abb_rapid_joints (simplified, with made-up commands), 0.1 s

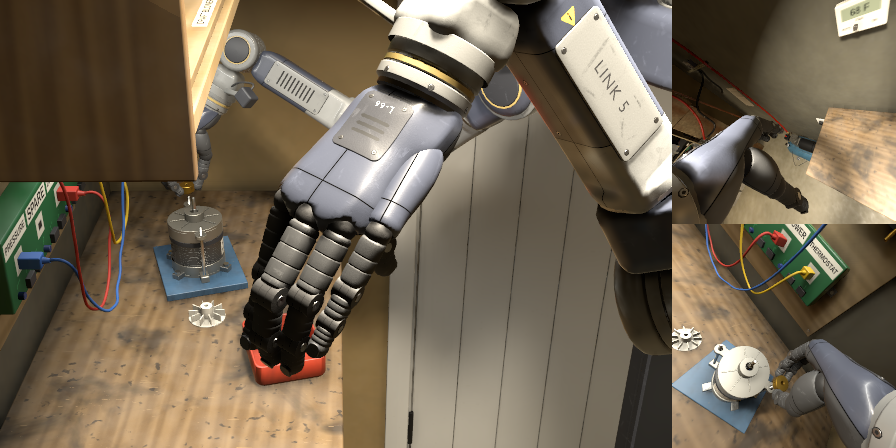R joints 72 52 -23 68 44 -88 -38, 433 -612 994, -1 0 -100, 100 -9 -1, 16, tips 15 30 124, 24 61 125, 6 61 125, -10 43 56, -22 42 51. L joints 23 104 -28 51 33 -110 27, 626 278 1353, 4 -8 -100, -93 -36 -1, 96, tips 15 12 123, 21 -106 124, 4 -106 125, -13 -107 122, -28 -104 102. Torso joints 633. Base. Camera 850 722 1678, -40 -78 -48, -89 46 0
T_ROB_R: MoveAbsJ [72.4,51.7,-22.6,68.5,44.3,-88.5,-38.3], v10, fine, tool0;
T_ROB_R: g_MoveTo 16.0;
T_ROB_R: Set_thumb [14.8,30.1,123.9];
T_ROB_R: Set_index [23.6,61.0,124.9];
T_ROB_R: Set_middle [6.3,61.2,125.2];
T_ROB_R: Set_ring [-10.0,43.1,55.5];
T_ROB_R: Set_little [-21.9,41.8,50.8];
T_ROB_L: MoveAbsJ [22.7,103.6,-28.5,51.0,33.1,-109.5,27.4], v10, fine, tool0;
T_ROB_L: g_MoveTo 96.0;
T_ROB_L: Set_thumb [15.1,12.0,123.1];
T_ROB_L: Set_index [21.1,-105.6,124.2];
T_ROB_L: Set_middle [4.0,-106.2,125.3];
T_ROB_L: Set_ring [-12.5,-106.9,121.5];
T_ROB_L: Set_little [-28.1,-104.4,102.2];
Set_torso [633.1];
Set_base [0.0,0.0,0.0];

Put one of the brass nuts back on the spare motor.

T_ROB_R: MoveAbsJ [72.5,51.3,-22.7,68.5,44.2,-88.2,-38.5], v20, fine, tool0;
T_ROB_R: g_MoveTo 1.1;
T_ROB_R: Set_thumb [15.9,44.1,119.9];
T_ROB_R: Set_index [22.5,55.0,123.0];
T_ROB_R: Set_middle [6.0,54.2,122.4];
T_ROB_R: Set_ring [-10.2,43.4,55.3];
T_ROB_R: Set_little [-21.3,41.2,51.7];
